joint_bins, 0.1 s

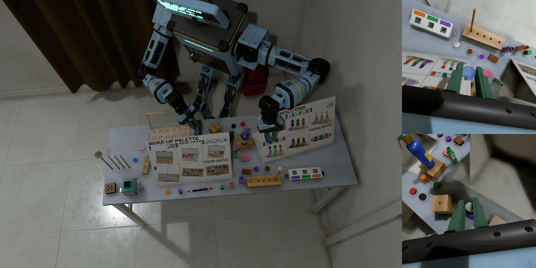R joints 71 10 -65 98 -124 65 -7, 445 137 145, 12 67 -73, 98 -17 0, 15. L joints 110 98 -86 125 -110 87 69, 373 527 250, 26 28 -93, 67 -74 -4, 24. Torso joints 450. Base. Camera 1063 657 1605, -36 -29 -89, -51 86 -7

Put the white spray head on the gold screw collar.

128 128 128 128 128 128 128 1 128 128 128 128 128 128 128 0 128 128 128 128
